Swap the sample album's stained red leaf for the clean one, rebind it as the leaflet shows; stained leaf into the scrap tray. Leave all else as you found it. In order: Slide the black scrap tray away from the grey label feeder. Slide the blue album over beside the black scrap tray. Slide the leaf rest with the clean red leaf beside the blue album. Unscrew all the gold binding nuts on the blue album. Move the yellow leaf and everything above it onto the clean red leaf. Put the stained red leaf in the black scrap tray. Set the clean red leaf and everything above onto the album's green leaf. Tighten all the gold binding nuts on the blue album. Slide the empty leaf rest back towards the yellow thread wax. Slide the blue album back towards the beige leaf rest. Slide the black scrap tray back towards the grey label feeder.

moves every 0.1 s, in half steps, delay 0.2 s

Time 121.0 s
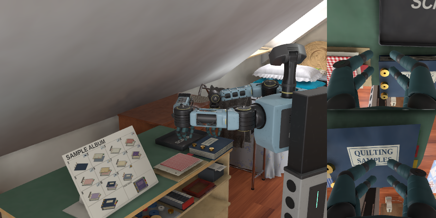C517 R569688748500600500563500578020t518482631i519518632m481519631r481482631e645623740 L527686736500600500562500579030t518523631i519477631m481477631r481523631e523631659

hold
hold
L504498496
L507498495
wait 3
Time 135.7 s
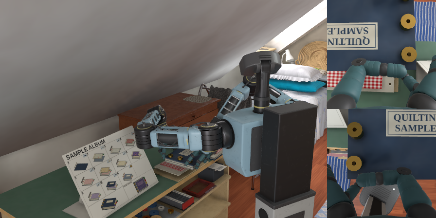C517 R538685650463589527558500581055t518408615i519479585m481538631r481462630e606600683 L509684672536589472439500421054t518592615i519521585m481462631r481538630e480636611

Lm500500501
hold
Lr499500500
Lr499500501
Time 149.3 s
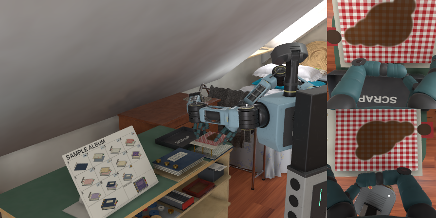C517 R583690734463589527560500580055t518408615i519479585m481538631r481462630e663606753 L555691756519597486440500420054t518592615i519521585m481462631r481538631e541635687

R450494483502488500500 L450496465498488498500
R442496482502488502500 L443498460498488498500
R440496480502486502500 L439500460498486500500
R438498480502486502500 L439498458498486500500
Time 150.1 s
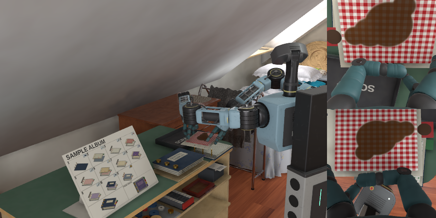C517 R568687729460589523550500587055t518408615i519479585m481538631r481462630e654610748 L538688747521597488451500413054t518592615i519521585m481462631r481538631e534634676

R478498495 L484498482
R488498498
hold
L506500497
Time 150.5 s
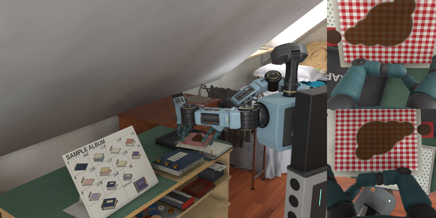C517 R561687726459589521545500589055t518408615i519479585m481538631r481462630e650612745 L530688742521597490455500411054t518592615i519521585m481462631r481538631e531634672

hold
hold
B503502497
B512507488
L506500499498500498500 B525513475
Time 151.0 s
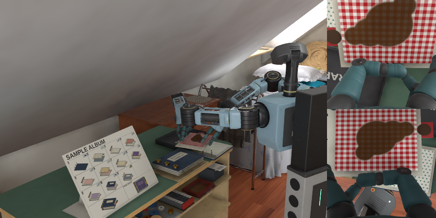C517 R561687726458589521545500589055t518408615i519479585m481538631r481462630e649612745 L530688742521597490455500411054t518592615i519521585m481462631r481538631e531634672

R493502509 B536519464
B543522458
B545523456
B543522457
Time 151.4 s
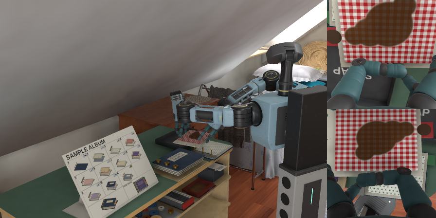C517 R557687737460588524551500586055t518408615i519479585m481538631r481462630e646612751 L527688756520597488450500414054t518592615i519521585m481462631r481538631e524634687

B536519463
B525513474
B513507487
hold
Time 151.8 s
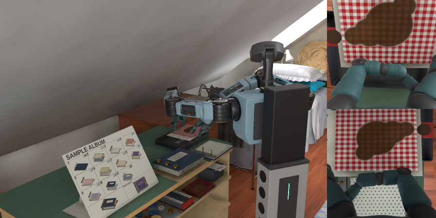C517 R551687762463589528561500579055t518408615i519479585m481538631r481462630e642612763 L523689784519597485439500421054t518592615i519521585m481462631r481538631e512634714

hold
hold
hold
hold
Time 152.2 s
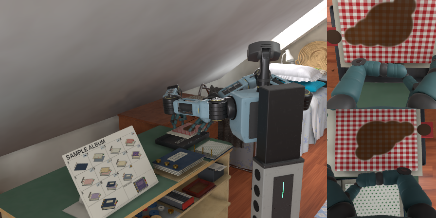C517 R551687765464588529563500578055t518408615i519479585m481538631r481462630e641612765 L524688788518597485437500422054t518592615i519521585m481462631r481538631e510634719

hold
hold
R496500504 L504500496
R491504509 L500504500
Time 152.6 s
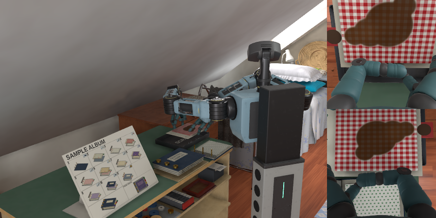C517 R551687766464589529563500578055t518408615i519479585m481538631r481462630e641612765 L524688788519597485437500422054t518592615i519521585m481462631r481538631e510634720

R483510513 L493512507
R477514518 L485516511
R472518522 L479520514500502500500
R468522523 L475522516
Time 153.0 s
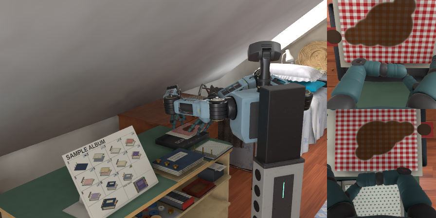C517 R550688766464589529563500578055t518408615i519479585m481538631r481462630e640613765 L523689789519597485437500422054t518592615i519521585m481462631r481538631e511634720

R466522525502502502500 L475522518
R468522523 L477522516
R474520520 L483522513
R481518514 L491522507
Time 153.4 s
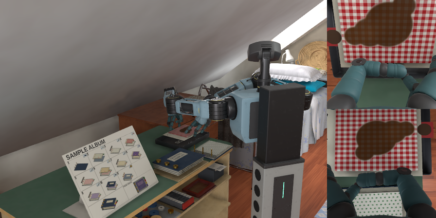C517 R545692769464589529563500578055t518408615i519479585m481538631r481462630e636618763 L518692792519597485437500422054t518592615i519521585m481462631r481538631e514635724

R489520509 L496522502
R495524506e494530499 L502524498
R496526504e496534500 L506526497
R498524504e498536502 L508526497
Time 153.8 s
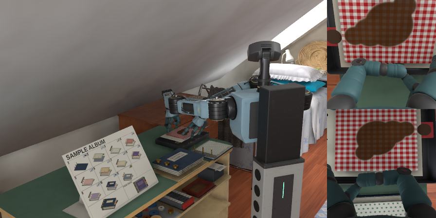C517 R541695772464589529564500577055t518408615i519479585m481538631r481462630e633621762 L514696795519597485437500423054t518592615i519521585m481462631r481538631e517637727

R498520504 L508520497
R500514504 L508514495
hold
hold
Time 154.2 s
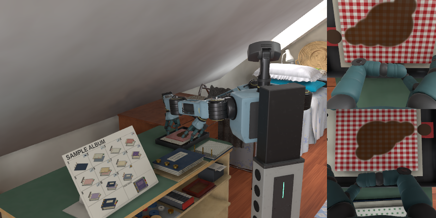C517 R541699772464589529564500577055t518408615i519479585m481538631r481462630e633626762 L514700795518597485437500423054t518592615i519521585m481462631r481538631e518638728

hold
L508500495
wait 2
R500498502 L506500497
R502498500 L502498498
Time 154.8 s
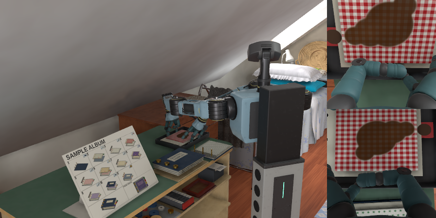C517 R541701772464589530564500577055t518408615i519479585m481538631r481462630e633627762 L514702795518597485437500423054t518592615i519521585m481462631r481538631e519639728

R506498497 L500498500
R508498497 L498496500
R508492497 L500490500
R506484496 L500482500
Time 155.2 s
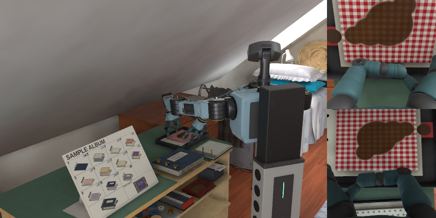C517 R541701772464588530564500577055t518408615i519479585m481538631r481462630e633627762 L514702795519597485437500423054t518592615i519521585m481462631r481538631e519639728

R504470496 L502472500
R504468498 L502468498
hold
hold
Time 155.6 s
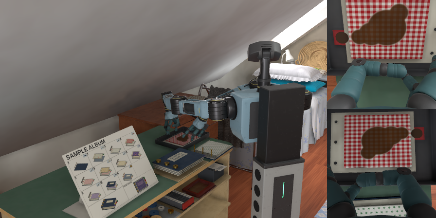C517 R542698771464588530564500577055t518408615i519479585m481538631r481462630e634625763 L513699796519597485437500423054t518592615i519521585m481462631r481538631e520638729

R502496498
hold
hold
hold
hold
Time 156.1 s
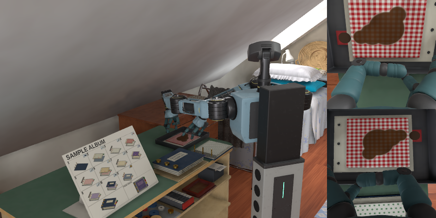C517 R542696771464588530564500577055t518408615i519479585m481538631r481462630e635624763 L513697796519597485437500423054t518592615i519521585m481462631r481538631e519637729

hold
R504496500 L504494498
R504486500 L504484496
R508476495500502500500 L507474493498502498500
R523466484500506500500 L521464488496506494500
R542460470500510500500 L541458484491510491500
R561460457500512500500 L560456479487514487500
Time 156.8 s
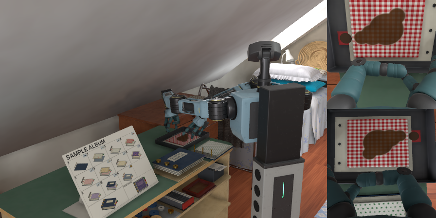C517 R542694771464588530564500577055t518408615i519479585m481538631r481462630e635623763 L514695795519597485436500423054t518592615i519521585m481462631r481538631e519636729

R572460448500514500500 L572456476483516485500
R577462443500516500500 L580458473482516481500
R577462443500516498500 L578460473482516481500
R566468450500514498500 L568466476485514483500
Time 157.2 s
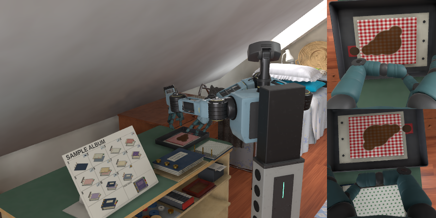C517 R549689767465588532568500574055t518408615i519479585m481538631r481462630e640616766 L520689793523595479432500427054t518592615i519521585m481462631r481538631e519634729

R551476462500512498500 L553474481487512487500
R532486477 L531484487
hold
L508496497
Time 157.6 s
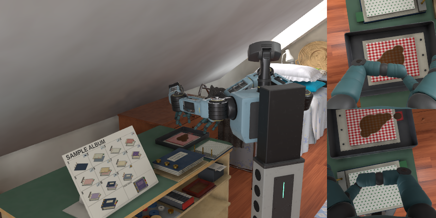C517 R561682757468588535574500567055t518408615i519479585m481538631r481462630e645609767 L533683789530590467425500433054t518592615i519521585m481462631r481538631e521634730

hold
L504498498
hold
B498502501
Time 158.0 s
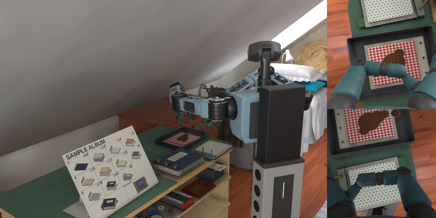C517 R563682756469588536575500566055t518408615i519479585m481538631r481462630e646608767 L535682788531588465425500434054t518592615i519521585m481462631r481538631e521634731

B491507503
B482514506
B474521510
B467527513
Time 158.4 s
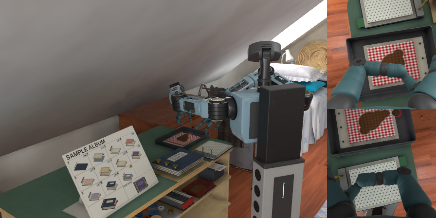C517 R562682755469588535575500566055t518408615i519479585m481538631r481462630e645608765 L534682787531588465425500434054t518592615i519521585m481462631r481538631e520634728

B460531515
B455535516
B451539517
B448541519
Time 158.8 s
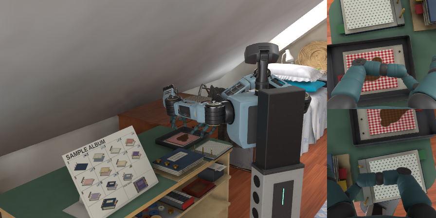C517 R553682735468588534572500569055t518408615i519479585m481538631r481462630e635608749 L523682766532588466427500431054t518592615i519521585m481462631r481538631e511633708

B447541520
B449540519
B451538518
B455535516
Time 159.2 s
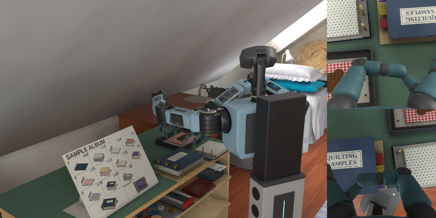C517 R539682705466588533569500573055t518408615i519479585m481538631r481462630e620608723 L508682734534588468431500427054t518592615i519521585m481462631r481538631e500634675

B460531514
B466527512
B474521510
B483514507
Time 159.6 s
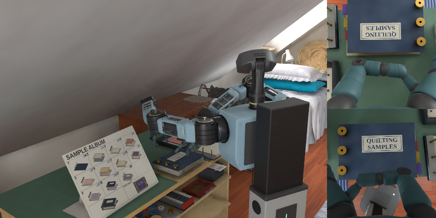C517 R529682677464588531565500576055t518408615i519479585m481538631r481462630e609608700 L496682705536588470435500424054t518592615i519521585m481462631r481538631e491634646

B491507504
hold
hold
hold
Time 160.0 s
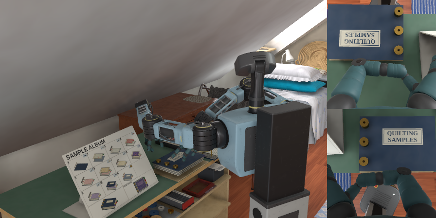C517 R524682665464588530563500578055t518408615i519479585m481538631r481462630e605608690 L491682692536588471437500423054t518592615i519521585m481462631r481538631e488634634

R501498494500500500500
hold
hold
hold
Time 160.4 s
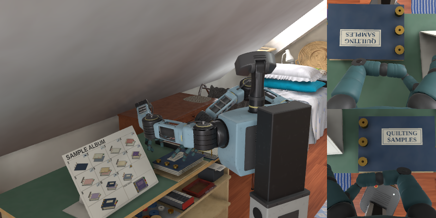C517 R525682665463588530563500578055t518408615i519479585m481538631r481462630e604608690 L491682692536588470437500423054t518592615i519521585m481462631r481538631e488634633

R504500500 L504500498
R504506498 L504506498
R506514497 L506514497
R506520497500502500500 L508520497
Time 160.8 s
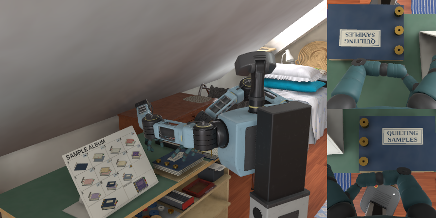C517 R524682665464588530563500578055t518408615i519479585m481538631r481462630e604608690 L491682692536588470437500423054t518592615i519521585m481462631r481538631e488634633

R508522497 L510520499
L508514499
hold
R504502498
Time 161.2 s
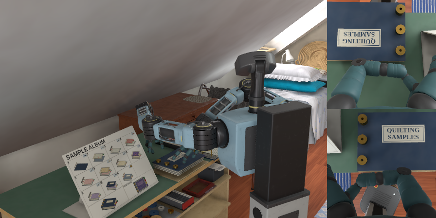C517 R525685665464588530564500577055t518408615i519479585m481538631r481462630e604610690 L492685692536588470437500423054t518592615i519521585m481462631r481538631e487635633

hold
hold
hold
R504508502 L506508501500502500500
R505518506 L510518503
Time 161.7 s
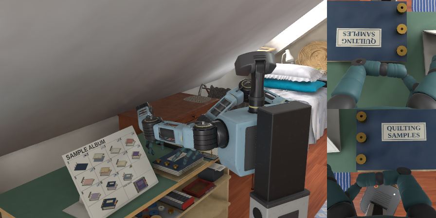C517 R525686665464588530564500577055t518408615i519479585m481538631r481462630e604610690 L492686692536588470437500423054t518592615i519521585m481462631r481538631e487635633

R505532508 L512534505
R505542508 L512544503
R503548506 L510550501
R502550504 L508548499
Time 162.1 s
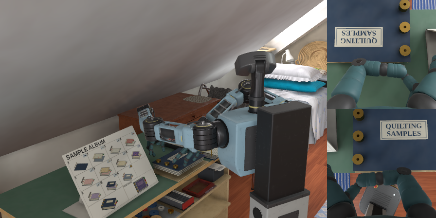C517 R526688666464588530564500577055t518408615i519479585m481538631r481462630e604611690 L493688693536588470436500423054t518592615i519521585m481462631r481538631e488636634

R502546502 L506544497500500500500
R500538502 L504538496
R502528500 L504528496
R502518500 L504518496
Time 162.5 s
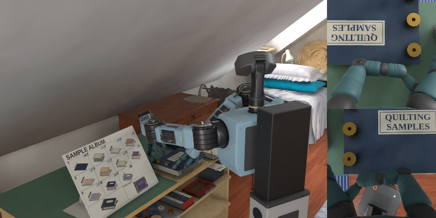C517 R526697667464588530564500577055t518408615i519479585m481538631r481462630e602615690 L494697693536588470436500423054t518592615i519521585m481462631r481538631e490640635

R502510500 L504508496
hold
L502500498
hold
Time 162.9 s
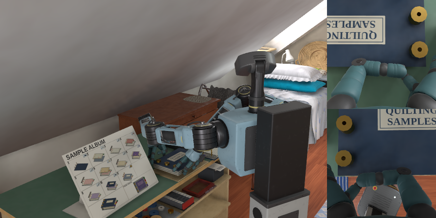C517 R525701667464588530564500577055t518408615i519479585m481538631r481462630e601618690 L494701693536588470436500423054t518592615i519521585m481462631r481538631e490642635

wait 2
R500498500 L506498495
R498498504 L509498493
R494498505 L513498489
R489498509 L515498487
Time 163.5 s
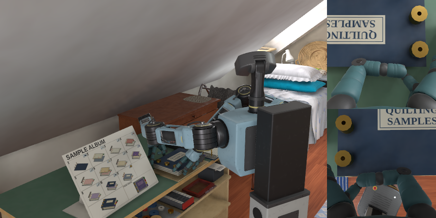C517 R525701667464588530564500577055t518408615i519479585m481538631r481462630e601618690 L494701693536588470436500423054t518592615i519521585m481462631r481538631e490642635

R491498507 L515496489
R496496506 L511496491
R498490504 L511490493
R498484504 L511484493
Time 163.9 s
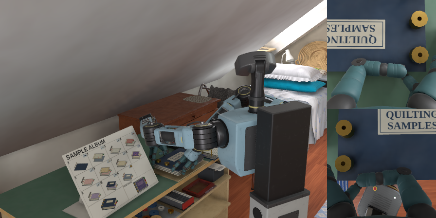C517 R524701668464589530564500577055t518408615i519479585m481538631r481462630e601618690 L496701691536588470436500423054t518592615i519521585m481462631r481538631e488642632

R500474502502502502500 L513476491
R502468498 L517470485
R513464485 L526466472
R525464468 L538464457
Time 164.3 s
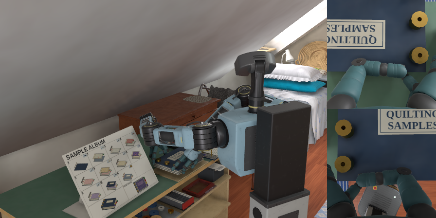C517 R524700668465589529564500577055t518408615i519479585m481538631r481462630e601617690 L496700691536589470436500423054t518592615i519521585m481462631r481538631e487641631

R536464455 L549466442
R541466445 L554468434
R543468443 L556468430
R543470445 L556470432
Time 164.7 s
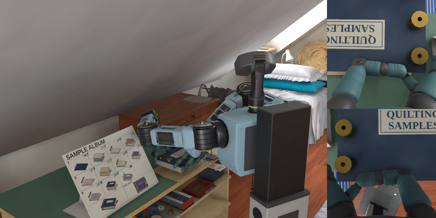C517 R528694663464589529564500577055t518408615i519479585m481538631r481462630e602614690 L500694686535589471436500423054t518592615i519521585m481462631r481538631e482640625

R536474455 L549474444
R527480468 L538482455
R513488483 L527488470
hold
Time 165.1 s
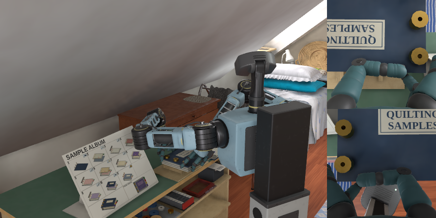C517 R535689653464589530564500577055t518408615i519479585m481538631r481462630e602610689 L508689676535589471436500423054t518592615i519521585m481462631r481538631e477639616

hold
hold
hold
B501497500
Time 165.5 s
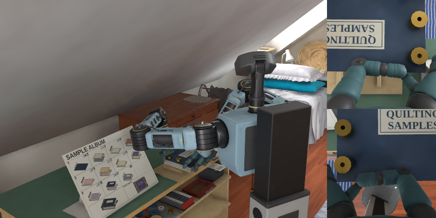C517 R538688650465589529564500577055t518408615i519479585m481538631r481462630e602610688 L510688673536589471436500423054t518592615i519521585m481462631r481538631e476639614

B504490500
B509479500
B513468500
B517458500
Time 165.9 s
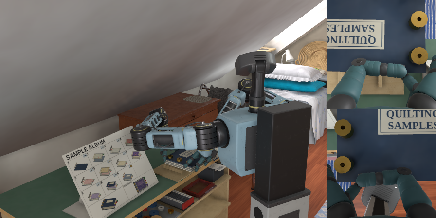C517 R539688652465589530564500577055t518408615i519479585m481538631r481462630e603610689 L511688674536589471437500423054t518592615i519521585m481462631r481538631e477639615

B520451500
B523445501
B524442501
B524440500
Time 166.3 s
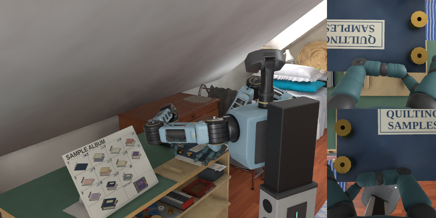C517 R554688668465589529564500577055t518408615i519479585m481538631r481462630e616610703 L526688691536589471437500423054t518592615i519521585m481462631r481538631e490639629

B524441500
B523444500
B521449500
R494496503 L507500493 B518456500
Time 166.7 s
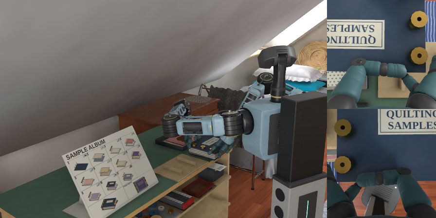C517 R572688688465589529564500577055t518408615i519479585m481538631r481462630e634610724 L544688711536589471437500423054t518592615i519521585m481462631r481538631e508639649

Re502492498 B514465500
B510475500
B506486500
hold
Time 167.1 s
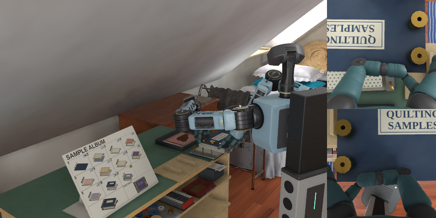C517 R584688702464589529564501577055t518408615i519479585m481538631r481462630e648610739 L557688725536589470437500423054t518592615i519521585m481462631r481538631e522639665

hold
hold
hold
hold
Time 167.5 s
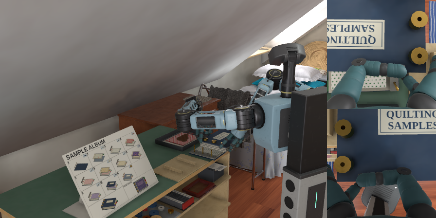C517 R586688704465589529564500577055t518408615i519479585m481538631r481462630e651609742 L559688727536589471437500423054t518592615i519521585m481462631r481538631e525639668

R499502508 L512502497
R496504506 L508506495
R496508504 L509510493
R496508506 L509510493
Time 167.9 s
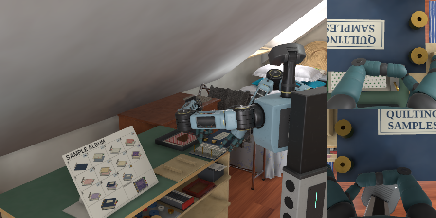C517 R587688704465589529564500577055t518408615i519479585m481538631r481462630e651609742 L559688727536589471437500423054t518592615i519521585m481462631r481538631e525639668

hold
hold
hold
L508500495
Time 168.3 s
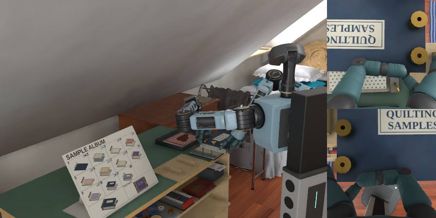C517 R586690704465589529564500577055t518408615i519479585m481538631r481462630e650610742 L559690727536589471437500423054t518592615i519521585m481462631r481538631e525640668

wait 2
R491498511 L504500500
R486498521502498502500 L497500508
R475496534 L486500521498500498500
R466496547502496502500 L477498532498498498500
